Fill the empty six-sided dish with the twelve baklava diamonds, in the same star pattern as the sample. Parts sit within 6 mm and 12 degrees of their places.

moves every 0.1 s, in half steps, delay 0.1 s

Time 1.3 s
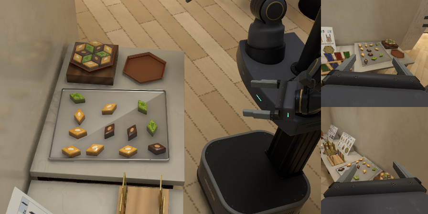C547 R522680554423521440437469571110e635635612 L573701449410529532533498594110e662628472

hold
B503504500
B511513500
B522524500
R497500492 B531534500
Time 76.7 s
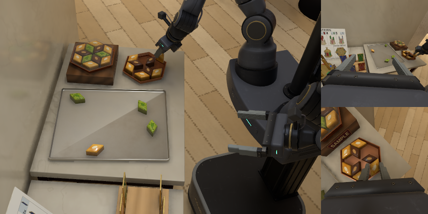C547 R513760564465589529563500578028e561645586 L559701418410529532533498595110e648628441

R502510500e487512509
R500520500
R500530500
R500530500
R502528500
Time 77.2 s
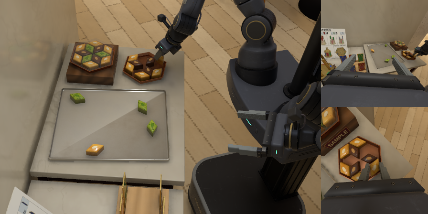C547 R513764564465589529563500578028e557649587 L559701418410529532533498595110e648628441

R502520500
R502512500
R502506500500500500512
R502502500
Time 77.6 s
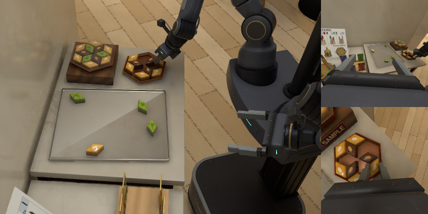C547 R513769564465589528563500578028e552653588 L559701418410529532533498595110e648628441

hold
hold
hold
hold
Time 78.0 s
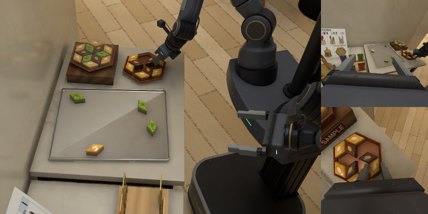C547 R513770564465589529563500578040e552653588 L559701418410529532533498595110e648628441

hold
hold
R502482500
R498464494500498500504
R488450471500494502500
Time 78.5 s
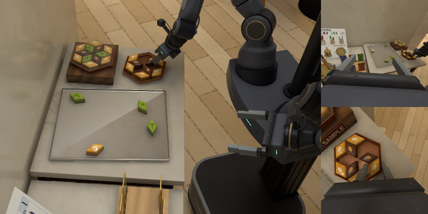C547 R513767564465589529563500578040e553652588 L559701418410529532533498595110e648628441

R474450444502490502500
R461464419502486502500
R456482403500486500500
R453494399500486500500e440534466
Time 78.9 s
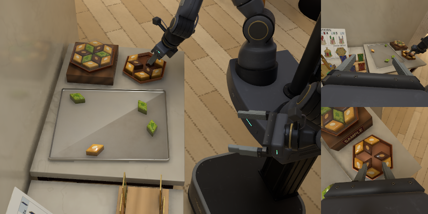C547 R507759551462589526557500582044e554648583 L559701418410529532533498595110e648628441

R453496397500484502500e439538460
R453498399500484502500e441538454
R453498395500484502500
R453500397500484502500
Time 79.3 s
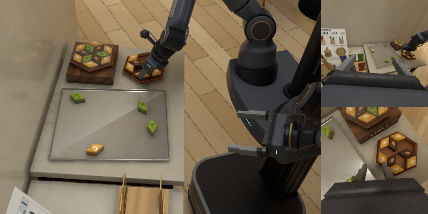C547 R496759529459588522548500588044e541656575 L559701418410529532533498595110e648628441

R455498399500484502500
R453498399500484502500
R453498401500484502500
R453498399500484502500
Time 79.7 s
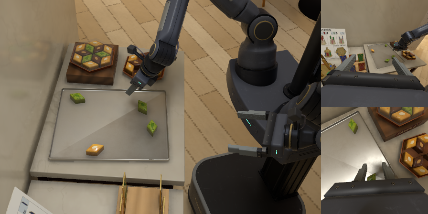C547 R486759508456588518537500593044e532663562 L559701418410529532533498595110e648628441

R453498397500484502500
R453498397500484504500e475546430
R453498397500484504500
R453498399500484502500
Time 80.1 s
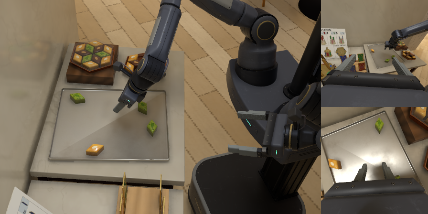C547 R476759486453588513526500596044e526671547 L559701418410529532532498595110e648628441

R453496401500484502500
R453498399500484502500
R454500403498486504500
R460502415498486504500
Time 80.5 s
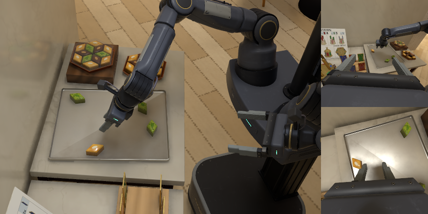C547 R466759465452587508516499599044e523682530 L559701418410529532533498595110e648629441

R467506430500488502500
R477510452500492502500
R486512471498494502500
R493506489
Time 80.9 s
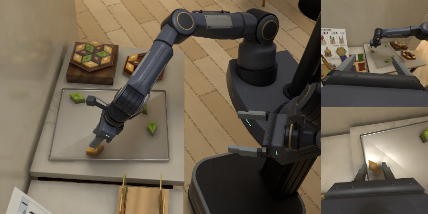C547 R460761451451587505509499600044e525691516 L559701418410529532533498595110e648629441

hold
R502498502
hold
R500500502
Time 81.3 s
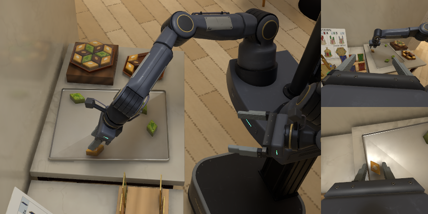C547 R459762450450587504507500600044e525693515 L559701418410529532533498595110e648629441

R500510502
R502524500500500500497
R502532502500500500496
R502532502
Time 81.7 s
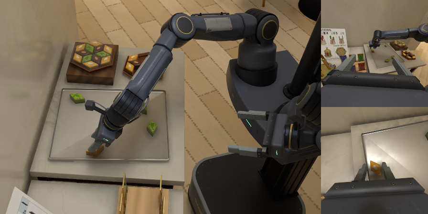C547 R459765450450587504508500600044e525694515 L559701418410529532533498595110e648629441

R500522502
R502514502
R502506502
hold
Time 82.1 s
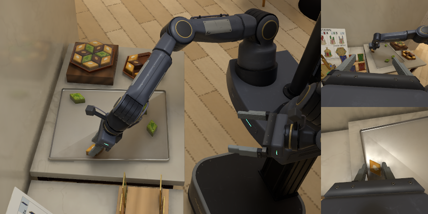C547 R459770450450587504508500600041e525697514 L559701418410529532533498595110e648629441

R502498502500500500497
hold
R500498502500500500497
hold
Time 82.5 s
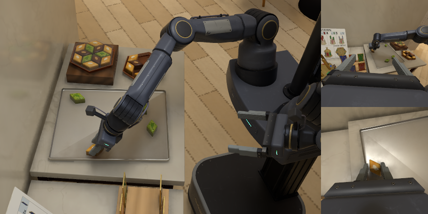C547 R459770450450587504507500600034e525697514 L559701418410529532533498595110e648629441

R502498502500500500497
hold
hold
hold
R502498502500500500497
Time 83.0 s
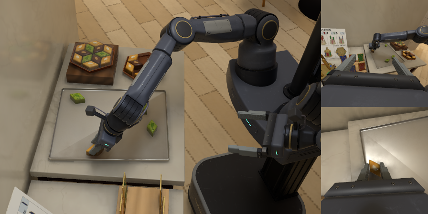C547 R459770450450587504507500600032e525698514 L559701418410529532533498595110e648629441

R502498502500500500496
R502498502500500502508
hold
R500498502500500500508
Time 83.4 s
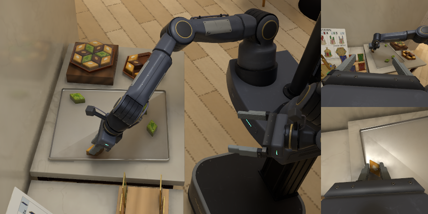C547 R459770450450587504508500600030e525697514 L559701418410529532533498595110e648629441

hold
hold
hold
R502498502
hold
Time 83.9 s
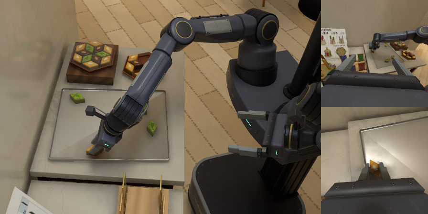C547 R459770450450587504507500600029e525698514 L559701418410529532533498595110e648629441

hold
hold
hold
R502498504
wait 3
R502480504
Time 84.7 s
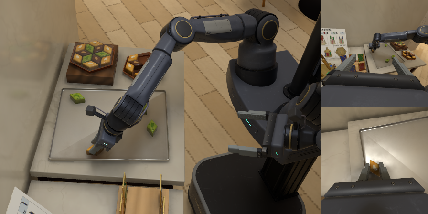C547 R459770450450587504508500600028e525697514 L559701418410529532533498595110e648629441

R503460508
R512446533498506500500
R522446564498510500500
R530462592500514500500
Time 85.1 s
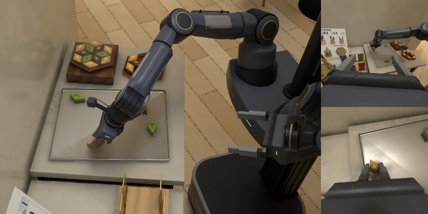C547 R460762455450586505510500599028e525692518 L559701418410529532533498594110e648629441

R535480609502516500500
R538494615500516498500
R538498615500516498500
R538498617500516500500
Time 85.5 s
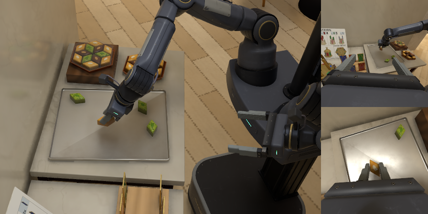C547 R467758476451586510520501598028e523679535 L559701418410529532533498594110e648629441

R538500615500516500500
R540500615500516498500e517466579
R540500617502518498500
R538498613500516500500
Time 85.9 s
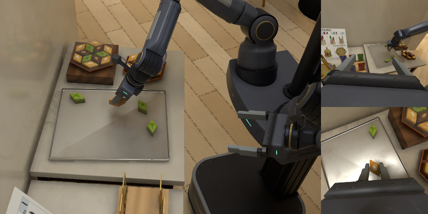C547 R475758500452587515531500595028e527670553 L559701418410529532533498594110e648629441

R538500615500516500500
R538500613500516498500
R538500613500516498500
R539498611500516500500
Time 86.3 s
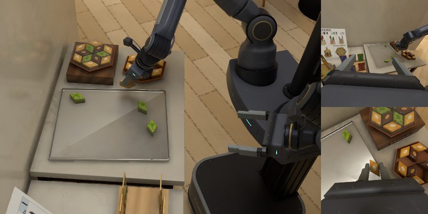C547 R483758523455587521542500591028e534662567 L559701418410529532533498594110e648628441

R539498611502516500500e548470557
R539498611502516500500e550472554
R539498611500516500500e555472548
R539498611500516500500
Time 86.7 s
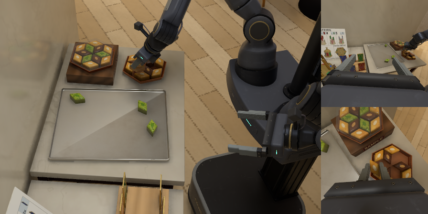C547 R491758547457586526552500585028e544655580 L559701418410529532533498594110e648629441

R537500607500514500500
R536502597500514500500
R529504580500512500500
R520508557502508500500
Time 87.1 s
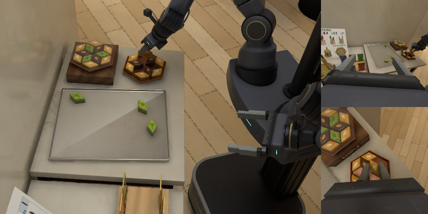C547 R498759568460587530561501580028e556649587 L559701418410529532533498595110e648628441

R514510535502506500500
R507506517
R504502506
hold
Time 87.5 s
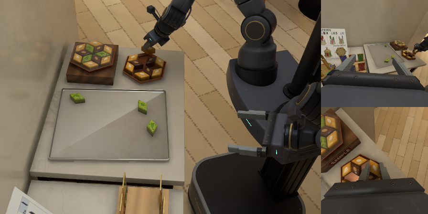C547 R501761575461586532563500577028e559648589 L559701418410529532533498595110e648629441

hold
hold
hold
R500498498
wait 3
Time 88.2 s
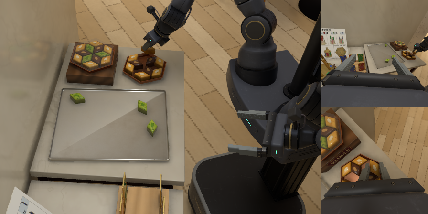C547 R501761574461586532564500577028e559648589 L559701418410529532533498595110e648628441

R502510500
R502520500
R502528500
R502530500
R502528500
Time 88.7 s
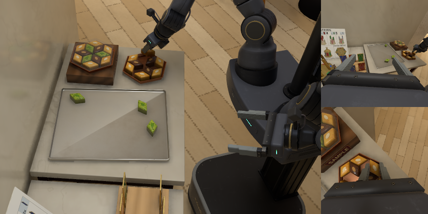C547 R501764574461586532564500577028e556651589 L559701418410529532533498595110e648628441

R502522500
R502514498
R502506500498500500512
hold
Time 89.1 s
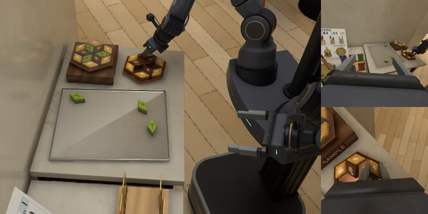C547 R501769574461586532564500577028e552655590 L559701418410529532533498595110e648628441

hold
hold
hold
hold
